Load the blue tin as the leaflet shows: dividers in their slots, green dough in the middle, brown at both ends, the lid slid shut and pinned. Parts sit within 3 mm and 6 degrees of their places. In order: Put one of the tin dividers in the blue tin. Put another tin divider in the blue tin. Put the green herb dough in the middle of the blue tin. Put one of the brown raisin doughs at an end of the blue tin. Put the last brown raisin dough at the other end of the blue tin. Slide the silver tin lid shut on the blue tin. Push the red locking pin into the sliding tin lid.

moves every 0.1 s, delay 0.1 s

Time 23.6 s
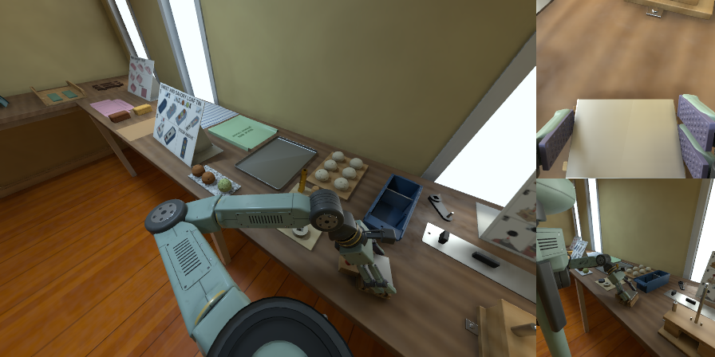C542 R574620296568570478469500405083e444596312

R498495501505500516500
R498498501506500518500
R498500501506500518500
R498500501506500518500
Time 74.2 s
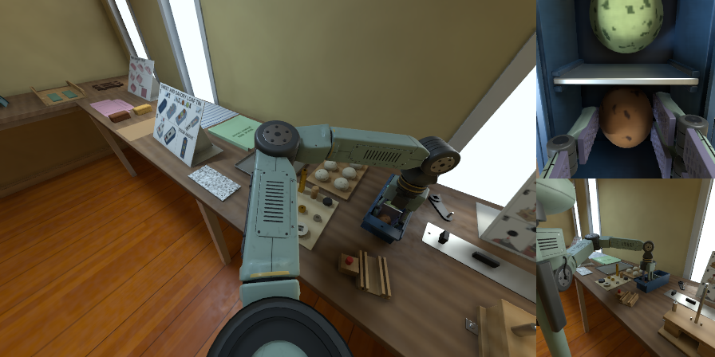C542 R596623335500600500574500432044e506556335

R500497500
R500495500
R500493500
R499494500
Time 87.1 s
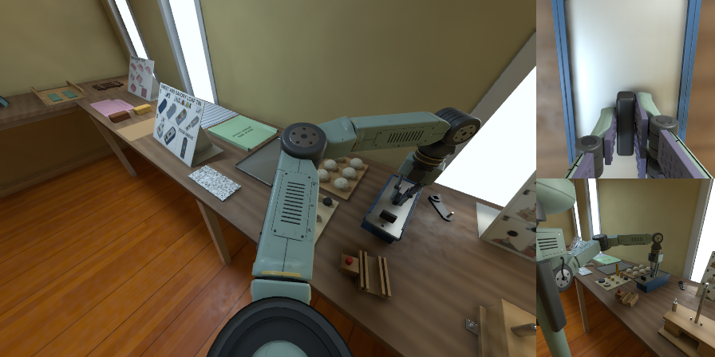C542 R609611349500600500574500432014e520557333

R501499501
hold
R502499502
hold
hold
hold
R500500500500500500500
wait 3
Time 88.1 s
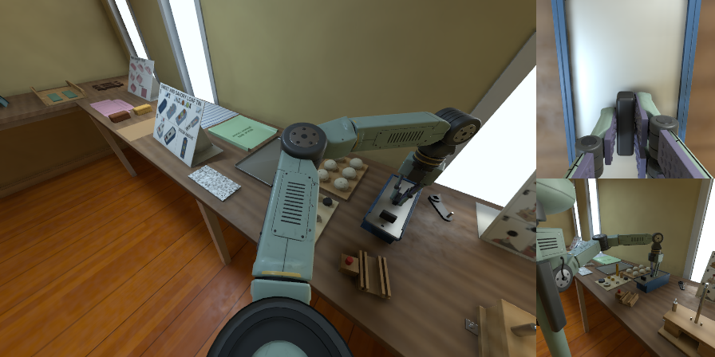C542 R609611349499600500574500432014e520557333

R500499500
hold
hold
hold
R500500500500500500512
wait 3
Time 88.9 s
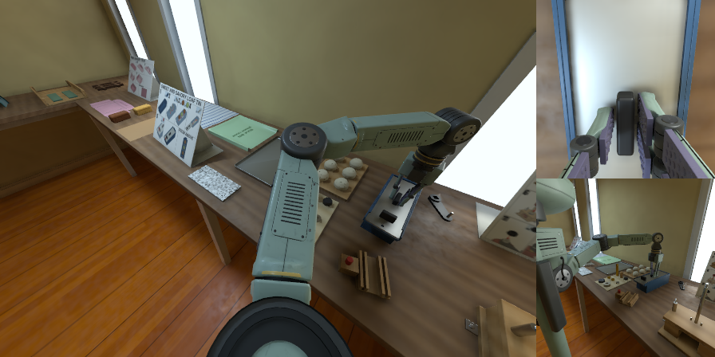C542 R609611349500600500574500432026e520557333

hold
hold
R501490501
R500479500500500499506
R490472491
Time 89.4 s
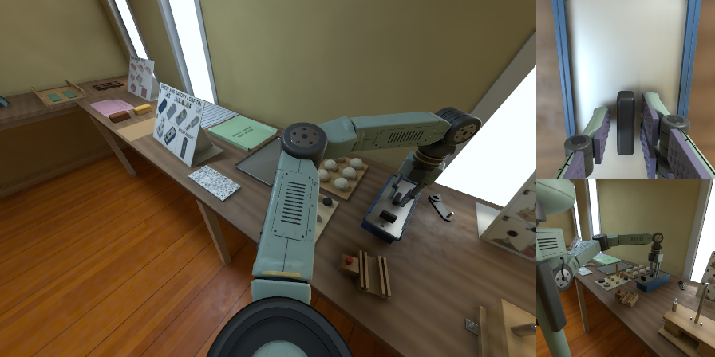C542 R609608349500600500574500432026e520555333

R478474481
R468482472
R462493467
R459500465
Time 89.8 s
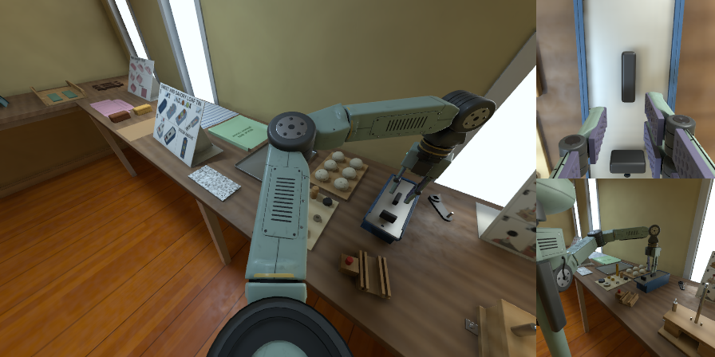C542 R601600342501600500574500432032e512550332

R459501464
R459500463
R459500463
R459500464499499501500
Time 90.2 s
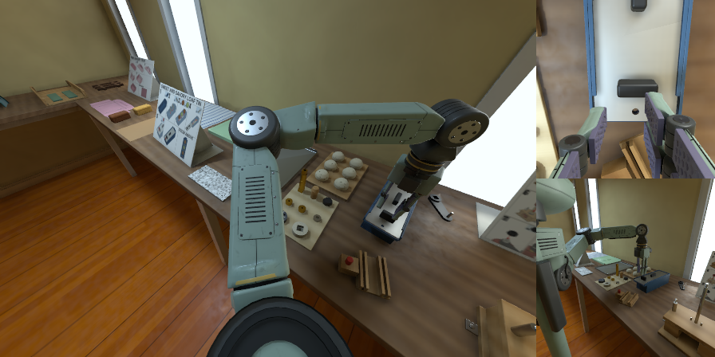C542 R583599326501600501574500432032e490547330

R459502464
R460506465e466504492
R463512467
R473519477
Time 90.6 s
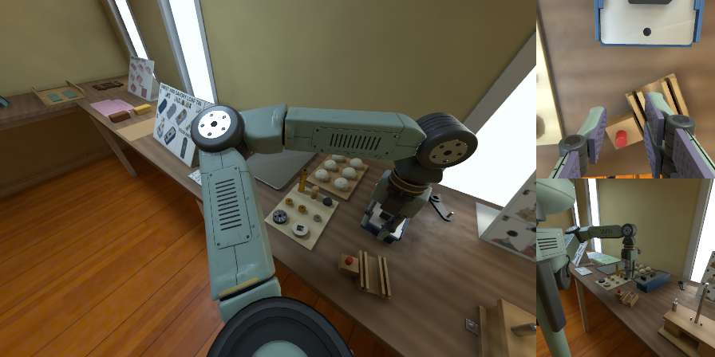C542 R568600313501600501574500433032e479546327

R485523487
R495516495
R499506498
hold
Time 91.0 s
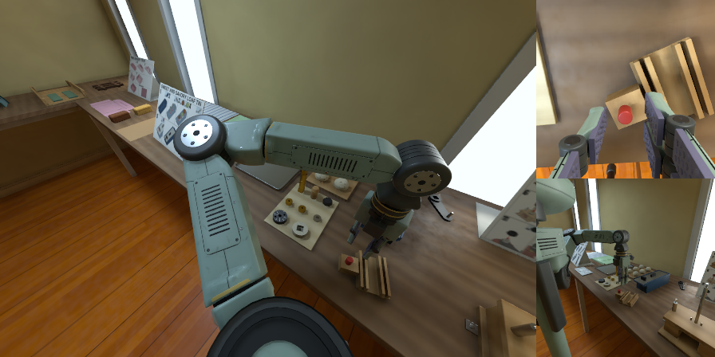C542 R561608306500600500574500433032e472550326

hold
R497507497
R494515494
R492524492
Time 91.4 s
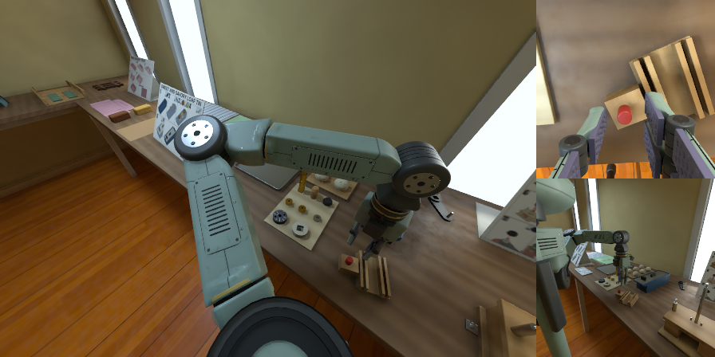C542 R560610305500600500574500433032e471551326

R492528492
R494526495
R498519498
R500510500
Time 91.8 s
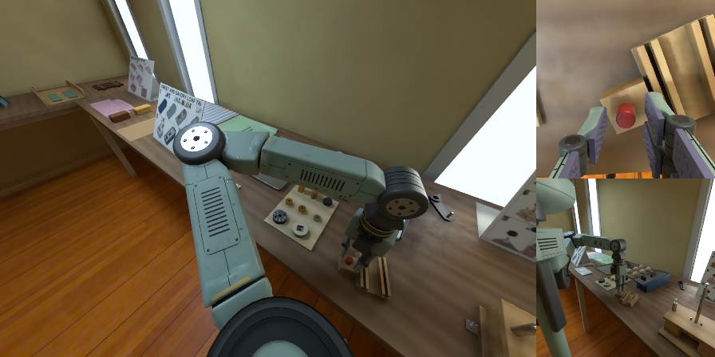C542 R557619303500600500574500433032e470554326

R500503500
hold
R500500500500500500468
hold
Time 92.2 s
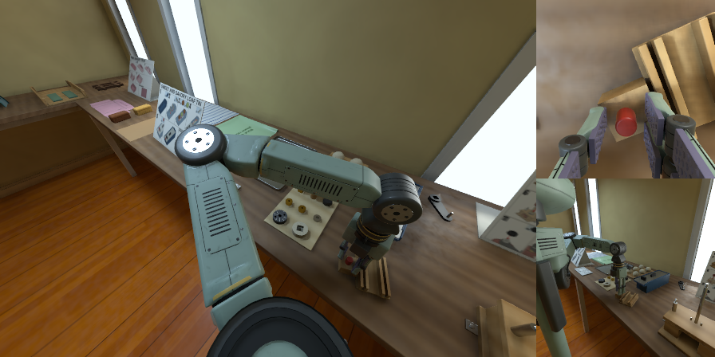C542 R557622303500600500574500433032e470555327

hold
hold
hold
hold
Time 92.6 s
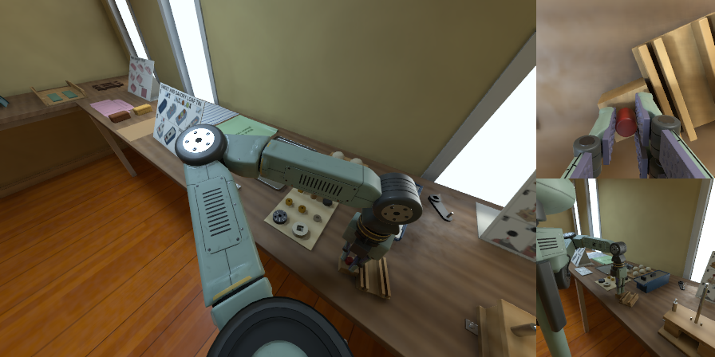C542 R557622303500600500574500433015e470555327

hold
hold
hold
hold
R500489500
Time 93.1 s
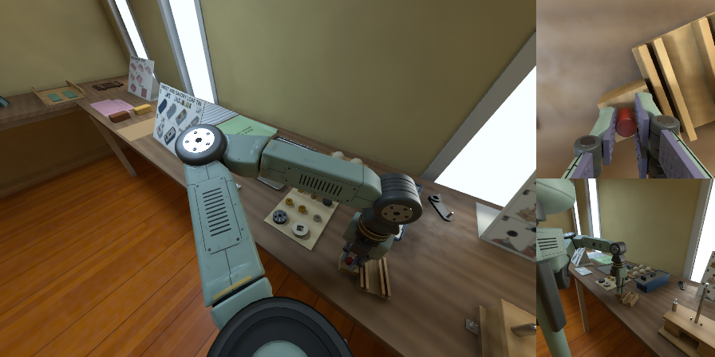C542 R557622303500600500574500433015e470555327

R500478500
R500465500
R501457500
R505451504e505483495
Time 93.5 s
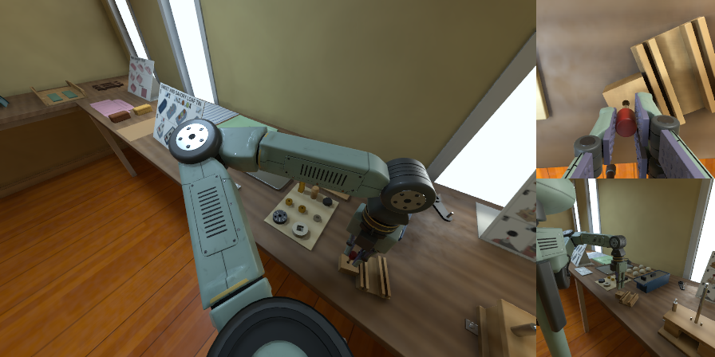C542 R557609303501600500574500433015e469549324

R511454508e512484498
R524465517e524487504
R535479525
R541491530
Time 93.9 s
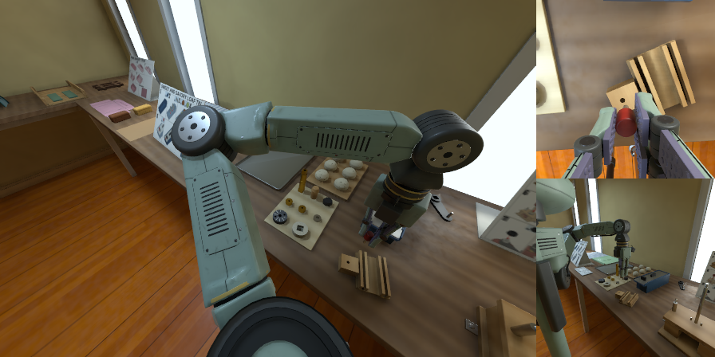C542 R564595308500600499574500433015e474545324

R543499531501501500500
R540506530
R537513528
R526520520
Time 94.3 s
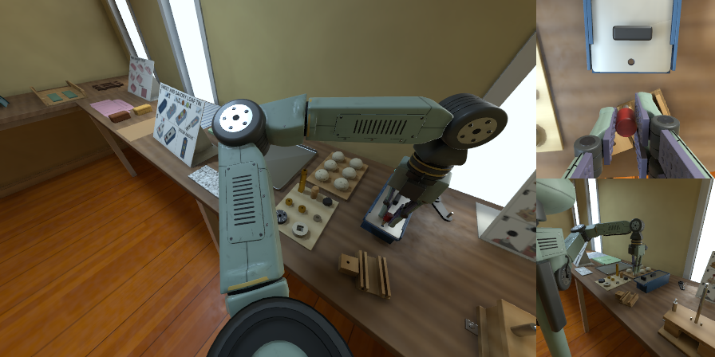C542 R581595320499600499574500432015e490544329

R515523511
R505515504
R501506501
R500501500
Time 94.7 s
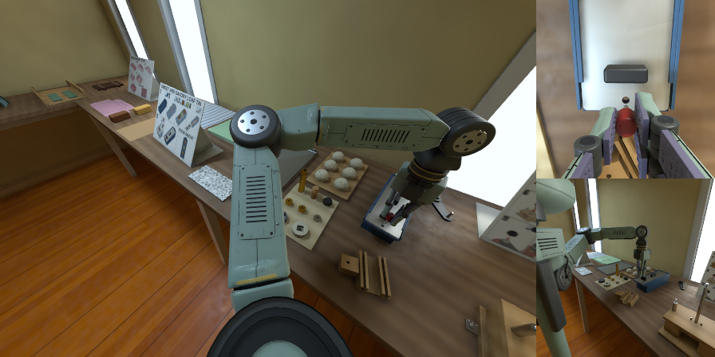C542 R586602324500600500574500432015e496547331

hold
hold
R500502500
R500504501
R500506501
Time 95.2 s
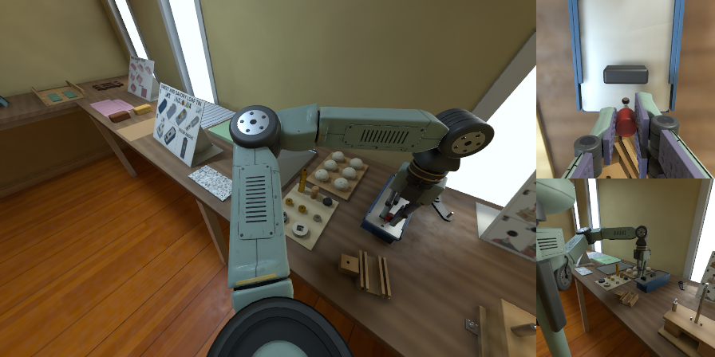C542 R586603324500600500574500432015e496547331

R500506500
R500505500
R500505500
R500506500
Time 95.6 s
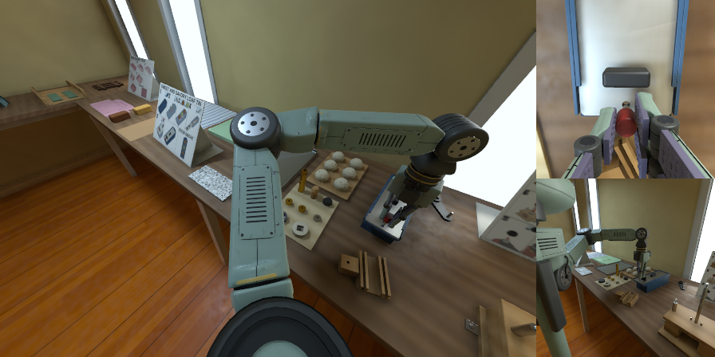C542 R586605325500600500574500432015e496548332

R500506500
R500505500
R500505500
R500506500
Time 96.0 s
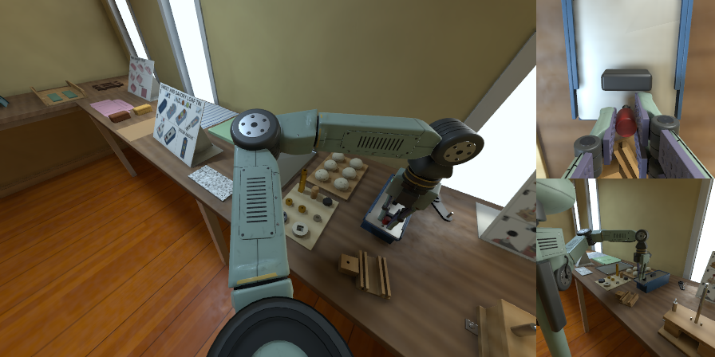C542 R586607325500600500574500432015e496549332

R500506500
R500505500
R500505500
R500505500
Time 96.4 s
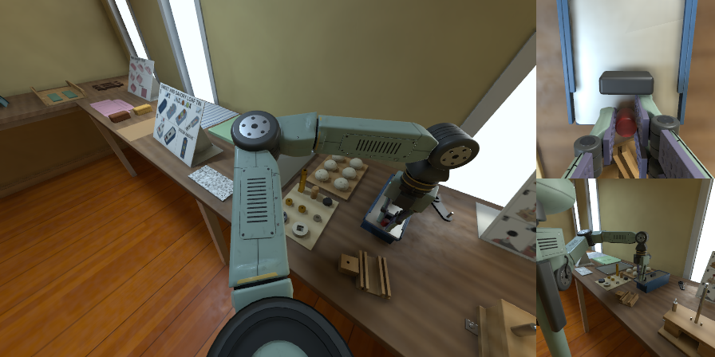C542 R586610325500600500574500432015e496550332

R500505500
R500503500
hold
hold
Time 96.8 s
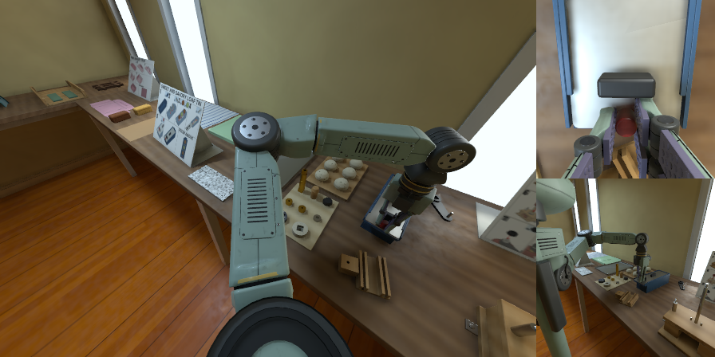C542 R586611324500600500574500432015e496551332

R500500500500500500513
hold
hold
hold
hold
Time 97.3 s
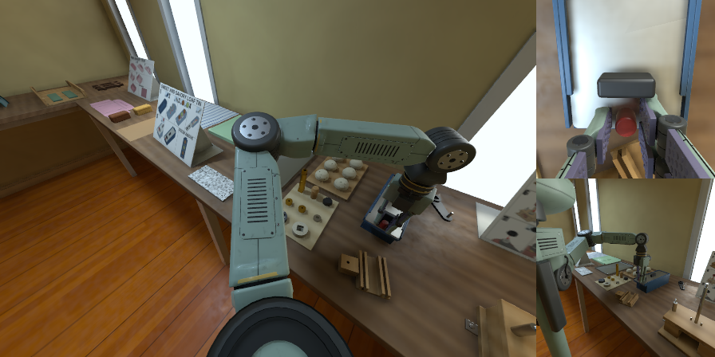C542 R586611324500600500574500432027e496551332

hold
R500499500
R500493500
R500484501
R502475502
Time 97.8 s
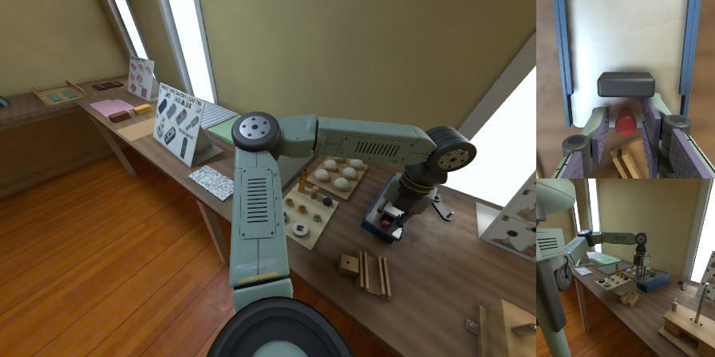C542 R586610324500600500574500432028e496550332

R503469503500500500532
R506465506
R507465507
R507472507
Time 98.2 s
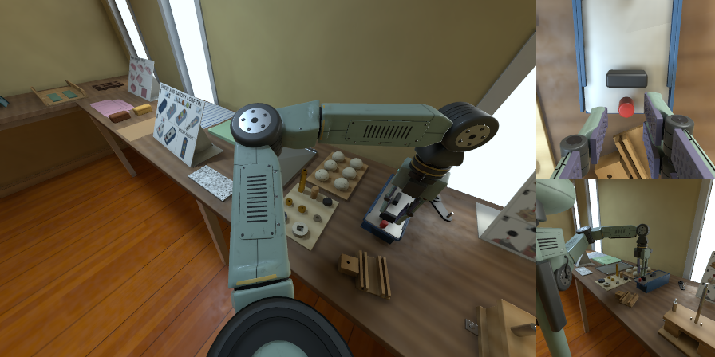C542 R588596327500600500574500432037e499544330

R505480505
R502489503
hold
hold
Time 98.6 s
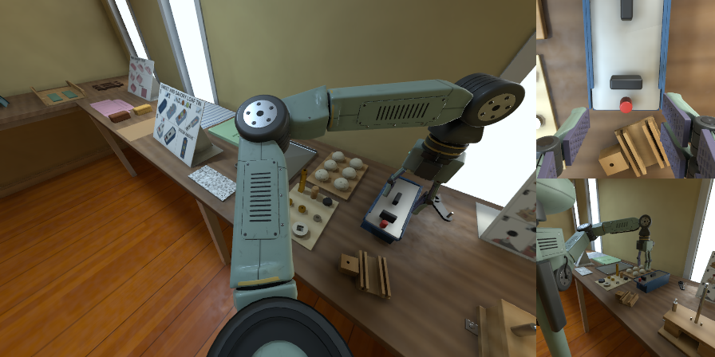C542 R590589328500600500574500432060e500542329

hold
hold
hold
hold
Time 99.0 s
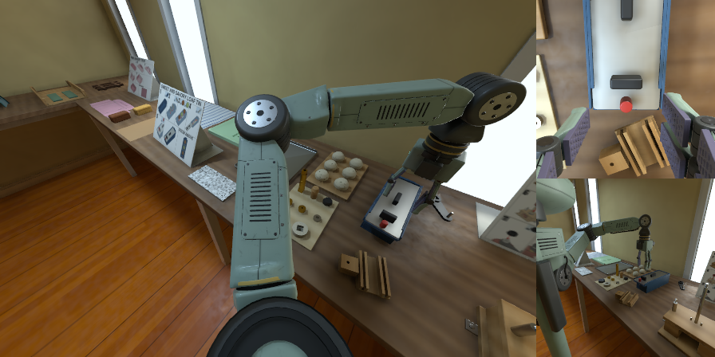C542 R590589328500600500574500432060e500542329

hold
hold
hold
hold
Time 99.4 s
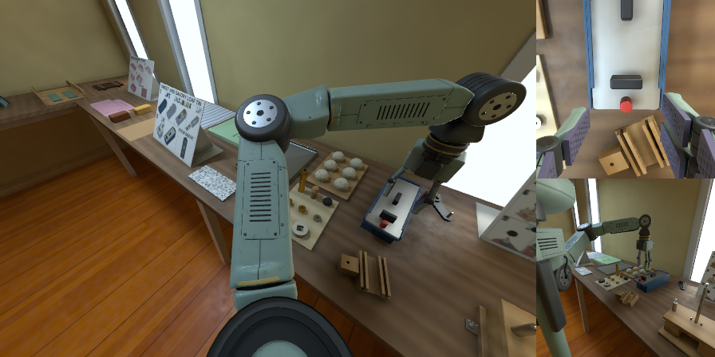C542 R590589328500600500574500432060e500542329

done
